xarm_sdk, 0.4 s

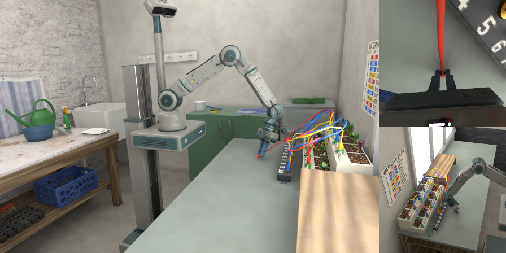R 525 67 27, -26 -25 -93, 70 -71 0, 13. Base. Camera 718 -1151 472, -42 88 -23, 91 42 -6
arm.set_servo_cartesian([525.5, 67.1, 26.6, -179.8, 21.1, 44.5])
arm.set_gripper_position(100)
base.move(0.0, 0.0, 0.0)

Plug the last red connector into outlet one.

arm.set_servo_cartesian([539.3, 93.3, 78.9, -180.0, 8.6, 38.0])
arm.set_gripper_position(0)
base.move(0.0, 0.1, 0.0)
